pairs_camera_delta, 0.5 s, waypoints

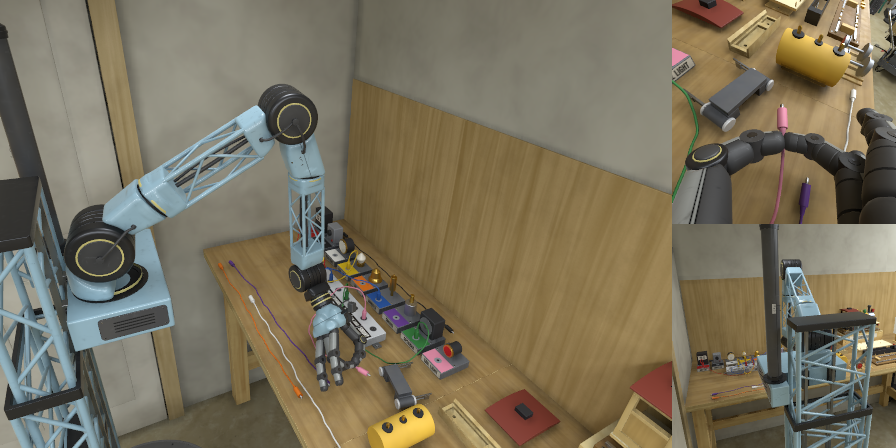R 50 380 1197, 47 86 -21, -65 18 -73, 0, tips 0 -11 158, 30 97 176, 0 7 161, -30 100 174. Base. Camera 973, 5 -88 -47

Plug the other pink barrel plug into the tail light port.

position x=+13 y=-21 z=-5 rotation rx=+3.7 ry=+1.1 rz=+0.4 grip=+1 thumb thumb_x=+0 thumb_y=+12 thumb_z=-8 index index_x=+0 index_y=-3 index_z=+1 middle middle_x=+0 middle_y=-20 middle_z=-14 ring ring_x=+0 ring_y=-5 ring_z=+2 | base forward=+0 left=+0 turn_left=+0.0
